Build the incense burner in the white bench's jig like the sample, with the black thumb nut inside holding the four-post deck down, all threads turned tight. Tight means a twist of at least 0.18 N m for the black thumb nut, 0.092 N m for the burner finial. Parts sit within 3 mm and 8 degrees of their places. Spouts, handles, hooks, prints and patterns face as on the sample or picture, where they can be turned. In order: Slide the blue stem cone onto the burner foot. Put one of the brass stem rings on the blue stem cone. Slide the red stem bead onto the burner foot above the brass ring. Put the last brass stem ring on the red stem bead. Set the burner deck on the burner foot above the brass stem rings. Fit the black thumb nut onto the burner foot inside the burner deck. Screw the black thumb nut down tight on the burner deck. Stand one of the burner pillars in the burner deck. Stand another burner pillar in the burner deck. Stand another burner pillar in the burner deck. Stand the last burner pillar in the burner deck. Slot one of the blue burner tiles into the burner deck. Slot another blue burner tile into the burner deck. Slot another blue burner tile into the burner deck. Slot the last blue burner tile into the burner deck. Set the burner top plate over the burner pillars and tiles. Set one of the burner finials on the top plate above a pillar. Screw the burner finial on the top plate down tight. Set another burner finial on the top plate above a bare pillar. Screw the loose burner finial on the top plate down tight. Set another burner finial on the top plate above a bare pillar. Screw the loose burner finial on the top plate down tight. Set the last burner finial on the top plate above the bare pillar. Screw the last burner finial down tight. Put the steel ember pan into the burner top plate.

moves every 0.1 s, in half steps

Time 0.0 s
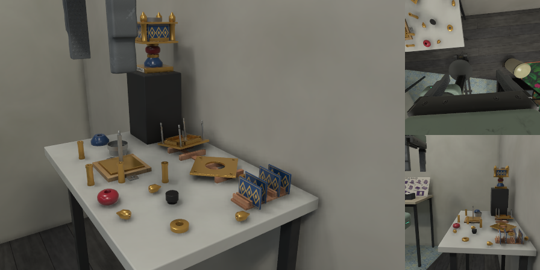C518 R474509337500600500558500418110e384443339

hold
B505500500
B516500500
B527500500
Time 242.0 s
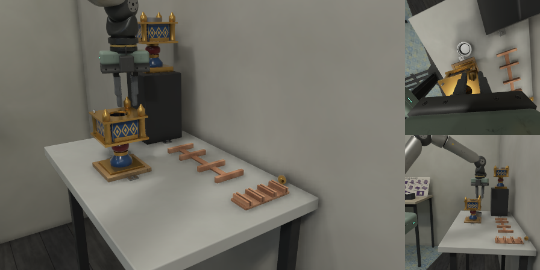C518 R452551461500600500590500543026e409460388

R500500500500396500500
R499500502500396500500
R500500500500396500500
R501500498500396500500
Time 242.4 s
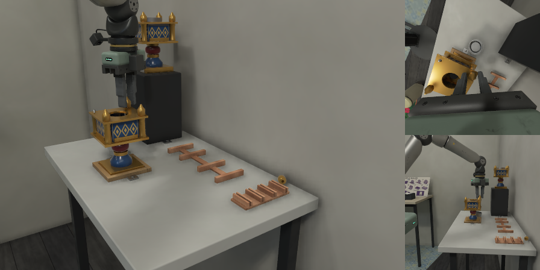C518 R452551461500600500533500595026e414461386

R500502500500396500500
R500502500500396500500
R500500500500398500500
R500498500500398500500
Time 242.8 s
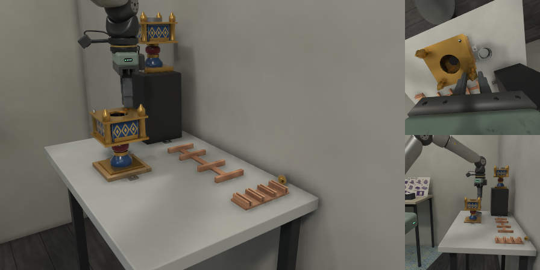C518 R452551461500600500456500590026e418462383

R500500500500404500500
R500500500500440500500e507502495
R500500500502478501500
hold
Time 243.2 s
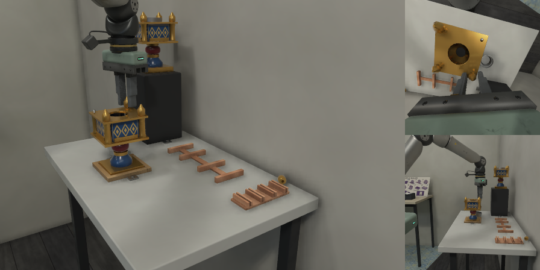C518 R452551461500600500420500560026e421462382

hold
R500500500500502500475
hold
hold
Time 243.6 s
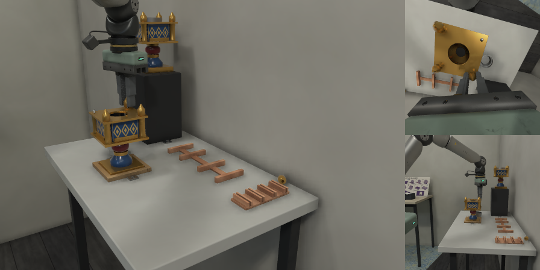C518 R452551461500600500420499561017e421462381

hold
R500500500500506500500
R500500500500544500500
R500500500500584500500
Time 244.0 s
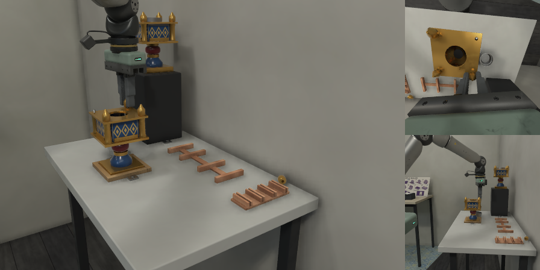C518 R453551461500600500436499577017e420462382

R500500500500600500500
R500500500500602500500
R500500500500604500500
R500500500500604500500
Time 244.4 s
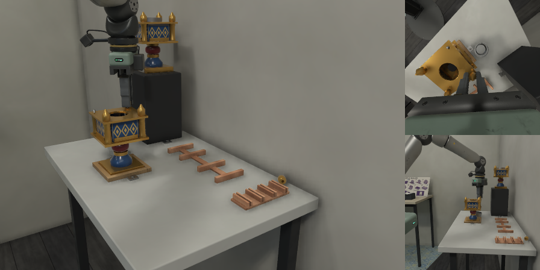C518 R453551461500600500509499600017e415461384

R500500500500604500500
R500500500499604502500
R500500500499602502500
R500500500500604500500
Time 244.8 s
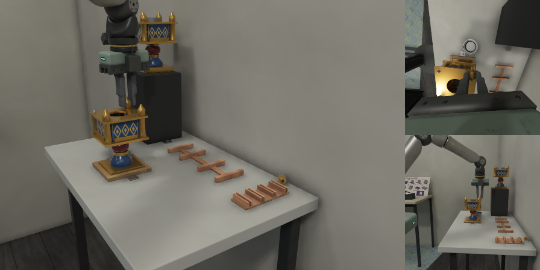C518 R452551461500600500577500564017e411460387

R500500500500604500500
R500500500500602500500
R500500500500604500500
R500500500500604500500e476502517
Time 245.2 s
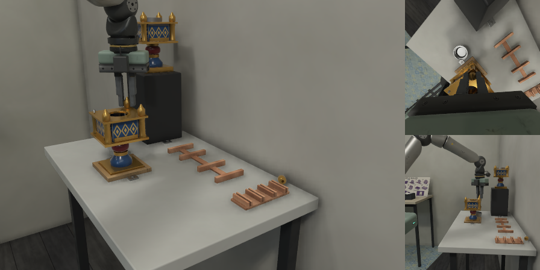C518 R452551461500600500600500490017e407460389

R500500500500604500500
R500500500500604500500
R500500500500602500500
R500500500500602500500
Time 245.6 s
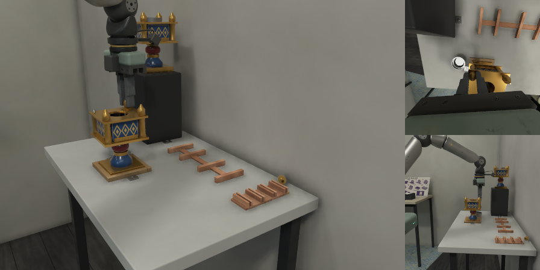C518 R452551461500600500564500423017e402460392

R500500500502604501500
R500500500502604501500
R500500500500604500500
R500500500500604500500
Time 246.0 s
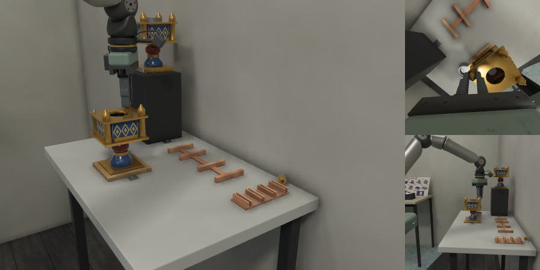C518 R452551461500600500490500400017e398461395

R500500500500604500500
R500502500500604500500e476508519
R500502500500604500500
R500500500500604500500
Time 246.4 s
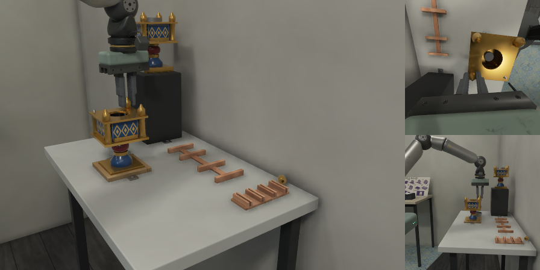C518 R452551461500600500422500437017e394463399

R500502500500604500500
R500502500500602500500
R500502500500602500500
R500502500500604500500
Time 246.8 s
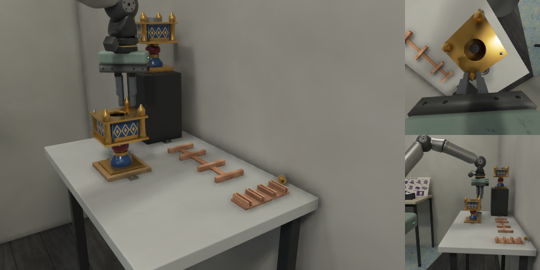C518 R452551461500600500400500510017e389465402

R500502500500604500500
R500502500500596500500
R500500500500560500500
R500500500500522500500
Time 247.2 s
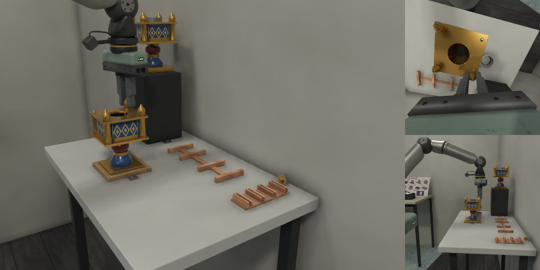C518 R452551461500600500421500562017e385467406

hold
hold
R500500500500500500510
R500500500500500500509
hold
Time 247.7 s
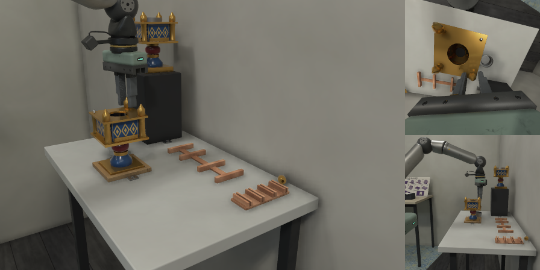C518 R452551461500600500422500562026e385467406

hold
R500500500500492500500
R500500500500456500500e505496497
R500500500500416500500
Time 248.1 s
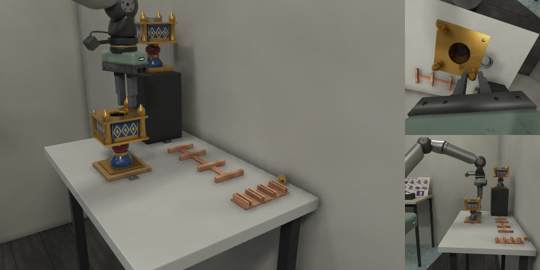C518 R452551461500600500414500550026e386467405

R500500500500400500500
R501500498500396500500
R500500500500396500500
R500500500500396500500
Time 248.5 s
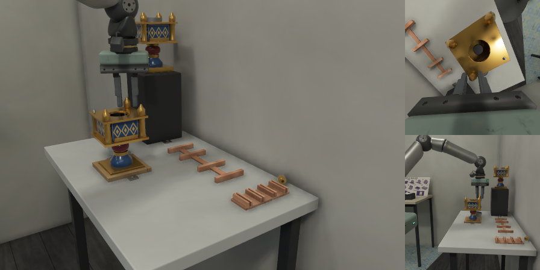C518 R453551461500600500403500476026e391464401

R500500500500396500500
R500500500500396500500
R500500500500396500500
R500500500500398500500
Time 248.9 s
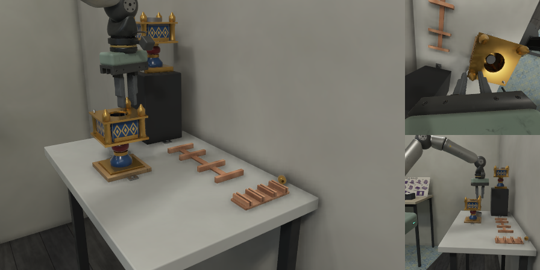C518 R452551461500600500449500414026e395462397

R500500500500398500500
R500500500500396500500
R500500500500396500500
R500500500500396500500
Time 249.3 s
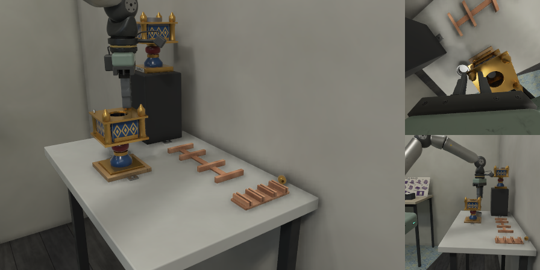C518 R453551461500600500525500403026e400461394

R500500500500396500500e515498491
R500500500500398500500
R499500502500396500500
R501500498500396500500
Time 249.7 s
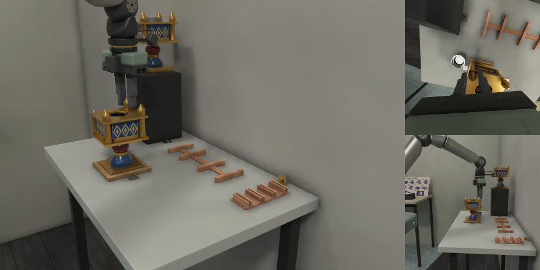C518 R452551461500600500586500449026e404460392

R500500500500396500500
R500500500500396500500
R500500500500396500500
R500500500500398500500
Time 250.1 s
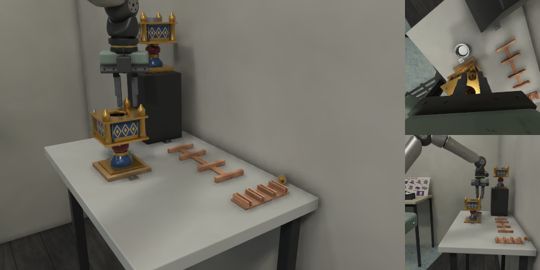C518 R453551461500600500597500526026e408460389

R500500500500398500500
R500500500500396500500
R500500500500396500500
R500500500501396498500
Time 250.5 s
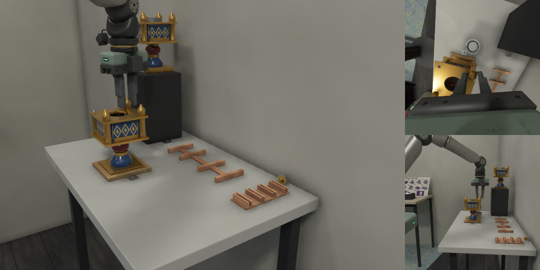C518 R452551461500600500550500586026e413461386

R500500500501396498500
R500500500500398500500e515504491
R500500500500398500500
R499500502500396500500
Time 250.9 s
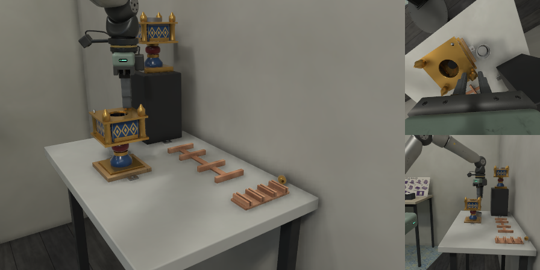C518 R452551461500600500475500597026e417461384

R500500500500396500500
R500500500500404500500
R501500498500440500500
R500500500500478500500
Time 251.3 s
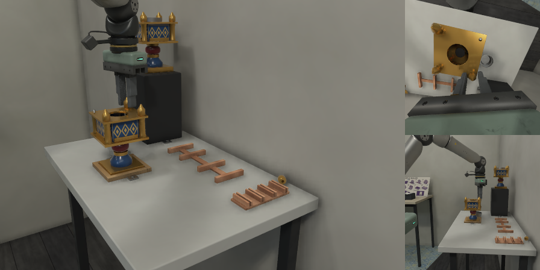C518 R453551461500600500421500562026e421462381

hold
hold
R500500500500502500475
hold
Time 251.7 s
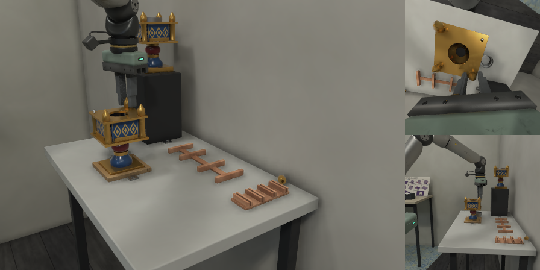C518 R453551461500600500420500560017e421463381

hold
hold
R500500500500508500500
R500500500500544500500
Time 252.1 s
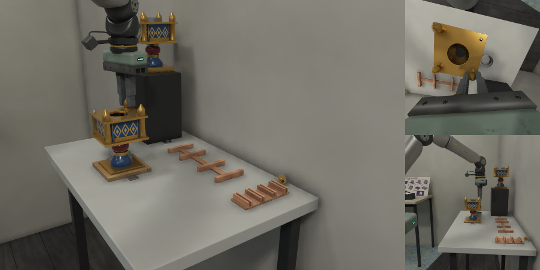C518 R453551461500600500425500566017e421462382

R500500500500582500500
R500500500500600500500
R500500500500602500500
R500500500500604500500
